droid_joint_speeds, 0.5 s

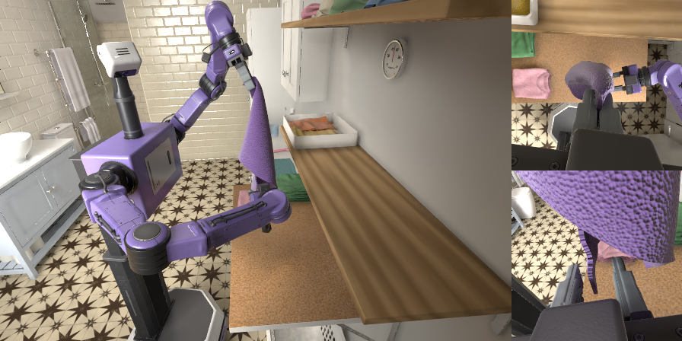R joints 86 43 89 86 0 -82 -63, 490 -37 1135, -36 86 -36, 92 39 0, 36. L joints 133 11 110 62 32 155 173, 469 39 1492, 42 -6 -91, 2 -100 8, 7. Torso joints 837. Base. Camera 597 -817 1647, -12 87 -47, 99 12 -3

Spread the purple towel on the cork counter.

[0.01, 0.19, 0.00, -0.09, 0.17, -0.24, -0.02, 0.62, -0.01, 0.01, 0.01, 0.02, 0.01, -0.03, -0.05, 0.95, 0.000, 0.000, 0.000, 0.000]
